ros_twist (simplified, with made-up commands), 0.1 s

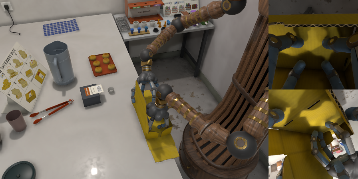R 604 -98 831, 16 73 -67, -17 69 71, 154, tips 0 -87 179, 91 0 178, 0 86 179, -91 0 178. L 608 39 776, 11 -10 -99, -68 72 -15, 58, tips 0 38 178, 40 0 179, 0 -39 179, -40 0 179. Base. Camera 919 797 1836, -18 -70 -69, -97 25 0

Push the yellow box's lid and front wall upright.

right_twist: {linear: {x: 0.001, y: 0.004, z: -0.026}, angular: {x: 0.00, y: 0.00, z: 0.00}}
right_gripper: {position: 0.154}
right_thumb: {thumb_x: 0.000, thumb_y: 0.000, thumb_z: 0.000}
right_index: {index_x: 0.000, index_y: 0.000, index_z: 0.000}
right_middle: {middle_x: 0.000, middle_y: 0.000, middle_z: 0.000}
right_ring: {ring_x: 0.020, ring_y: 0.005, ring_z: 0.006}
left_twist: {linear: {x: -0.019, y: -0.010, z: 0.104}, angular: {x: 0.00, y: 0.00, z: 0.00}}
left_gripper: {position: 0.072}
left_thumb: {thumb_x: 0.000, thumb_y: 0.000, thumb_z: 0.000}
left_index: {index_x: 0.000, index_y: 0.000, index_z: 0.000}
left_middle: {middle_x: 0.000, middle_y: 0.000, middle_z: 0.000}
left_ring: {ring_x: 0.000, ring_y: 0.000, ring_z: 0.000}
cmd_vel: {linear: {x: 0.000, y: 0.000}, angular: {z: 0.00}}
